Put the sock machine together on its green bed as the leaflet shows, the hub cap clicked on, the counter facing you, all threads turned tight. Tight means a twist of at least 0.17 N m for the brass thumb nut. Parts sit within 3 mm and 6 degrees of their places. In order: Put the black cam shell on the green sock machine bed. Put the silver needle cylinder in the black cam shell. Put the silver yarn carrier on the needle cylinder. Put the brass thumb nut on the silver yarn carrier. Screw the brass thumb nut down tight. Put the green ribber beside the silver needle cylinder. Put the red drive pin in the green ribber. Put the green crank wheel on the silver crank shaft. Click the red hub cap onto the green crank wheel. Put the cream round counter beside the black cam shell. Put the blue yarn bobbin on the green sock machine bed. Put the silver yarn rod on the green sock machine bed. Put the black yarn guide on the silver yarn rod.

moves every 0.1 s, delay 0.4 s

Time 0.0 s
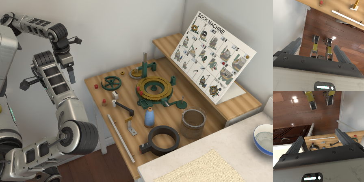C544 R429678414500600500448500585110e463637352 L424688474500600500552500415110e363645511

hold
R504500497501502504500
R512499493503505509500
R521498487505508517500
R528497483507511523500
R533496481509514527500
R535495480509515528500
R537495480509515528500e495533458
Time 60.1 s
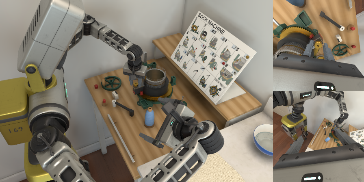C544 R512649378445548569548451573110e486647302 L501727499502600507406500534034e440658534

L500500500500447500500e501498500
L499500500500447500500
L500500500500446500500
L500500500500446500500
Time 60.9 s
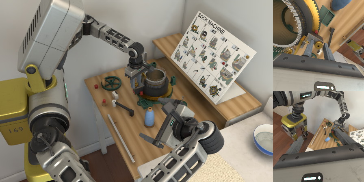C544 R512649378445548569548451573110e486647302 L501727499500600500438500421034e439658534

L500500500500447500500
L500500500500447500500e500500500
L500500500500446500500
L500500499500446500500
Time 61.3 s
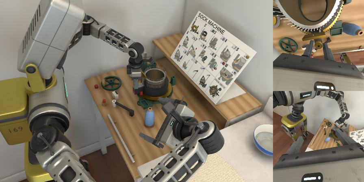C544 R512649378445548568548451573110e486647302 L501727499500600500515500401034e439659534

L500500500500447500500e500500500
L500500500500447500500
L500500500500446500500
L500500500500446500500e500500500
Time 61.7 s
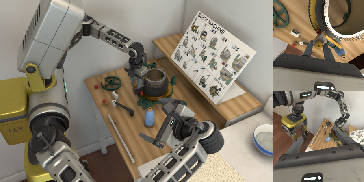C544 R512649378445548569548451573110e486647302 L501727499500600500582500443034e439659534

L500500500500459500500
L500500500500481500500
L500500500500495500500
L500500500
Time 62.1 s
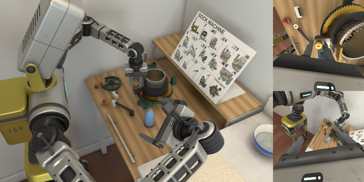C544 R512649378445548569548451573110e486647302 L501727499500600500598500520034e439660534

L500500500500500500466
hold
hold
hold
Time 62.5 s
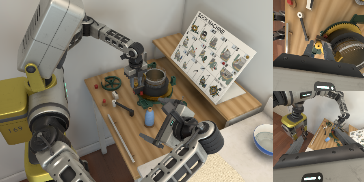C544 R512649378445548568548451573110e486647302 L501727499500600500583500555034e439660534

L500500500500513500500
L500500500500535500500
L500500500500550500500e501496500
L500500500500554500500
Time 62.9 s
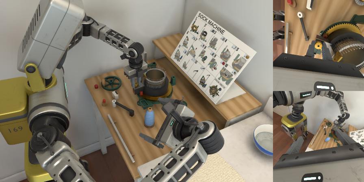C544 R512649378445548569548451573110e486647302 L501727499500600500583500555024e439660534

L500500500500555500500
L500500500500555500500
L500500500500555500500
L500500500500555500500e501496500
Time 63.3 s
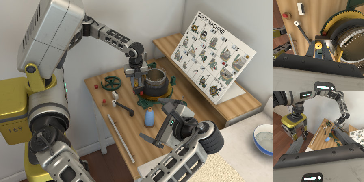C544 R512649378445548568548451573110e486647302 L501727499500600500599500513024e439659534

L500500500500555500500
L500500500500555500500
L500500500499554500500
L500500500500554500500
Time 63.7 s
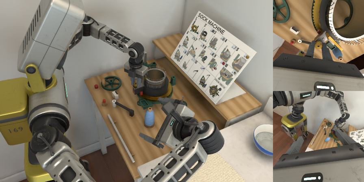C544 R512649378445548569548451573110e486647302 L501727499500600500577500436024e439660534

L500500500500555500500e500498500
L500500500500555500500
L500500500500555500500
L500500500500555500500e501497500
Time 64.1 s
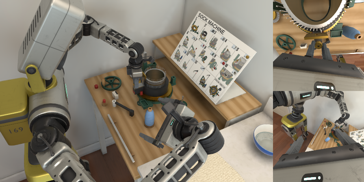C544 R512649378445548568548451573110e486647302 L501727499500600500504500400024e439659534

L500500500500555500500
L500500500500555500500
L500500500500555500500
L500500500500555500500e500499500
